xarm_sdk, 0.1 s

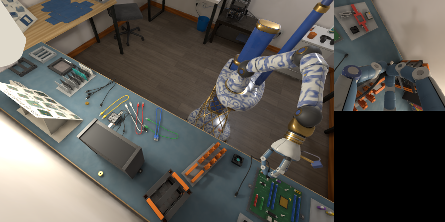R 712 178 349, 76 -3 -65, 29 -88 38, 3, tips 0 -12 145, 2 1 141, -10 7 146. Base. Camera 1000 -170 953, -49 -18 -85, -45 89 7
arm.set_servo_cartesian([712.5, 178.1, 348.9, 149.9, -41.5, 39.0])
arm.set_gripper_position(16)
arm.move_thumb(0.0, -12.5, 145.4)
arm.move_index(2.4, 1.5, 140.6)
arm.move_middle(-10.5, 7.3, 145.7)
base.move(0.0, 0.0, 0.0)

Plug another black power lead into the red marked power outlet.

arm.set_servo_cartesian([706.3, 178.5, 416.6, 149.6, -41.0, 32.6])
arm.set_gripper_position(0)
arm.move_thumb(0.0, -0.8, 139.5)
arm.move_index(-0.3, -0.4, 138.7)
arm.move_middle(0.6, -6.5, 136.7)
base.move(-0.1, 0.2, 0.0)
